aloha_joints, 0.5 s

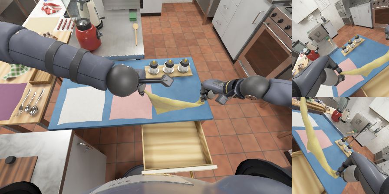R joints 86 83 -116 126 49 -33 42, 419 -287 1079, -3 7 -100, 92 38 0, 0, tips 7 46 123, 19 39 121, 6 45 62, -10 43 56, -22 41 51. L joints 99 20 -108 127 49 -77 110, 418 -19 1173, -1 -10 -100, -99 14 0, 0, tips 15 -39 125, 17 -52 126, 6 -45 63, -10 -43 56, -22 -41 51. Torso joints 913. Base. Head -5 58. Camera 119 -6 1610, 53 -5 -85, -9 -100 0
[1.726, 0.348, -1.883, 2.223, 0.858, -1.350, 1.925, 0.00, 0.015, -0.039, 0.125, 0.017, -0.052, 0.126, 0.006, -0.045, 0.063, -0.010, -0.043, 0.056, -0.022, -0.041, 0.051, 1.501, 1.442, -2.017, 2.207, 0.855, -0.584, 0.724, 0.00, 0.007, 0.046, 0.123, 0.019, 0.039, 0.121, 0.006, 0.045, 0.062, -0.010, 0.043, 0.056, -0.022, 0.041, 0.051, 0.913, 0.000, 0.000, 0.000, -0.088, 1.011]

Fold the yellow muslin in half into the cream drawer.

[1.829, 0.268, -1.803, 2.141, 1.036, -1.333, 1.761, 0.00, 0.016, -0.051, 0.122, 0.018, -0.041, 0.122, 0.006, -0.045, 0.063, -0.010, -0.043, 0.056, -0.021, -0.041, 0.051, 1.373, 1.352, -2.014, 2.125, 0.692, -0.475, 0.980, 0.00, 0.016, 0.055, 0.120, 0.020, 0.036, 0.120, 0.006, 0.045, 0.063, -0.010, 0.043, 0.056, -0.021, 0.041, 0.051, 0.914, 0.000, 0.000, 0.000, -0.087, 1.010]
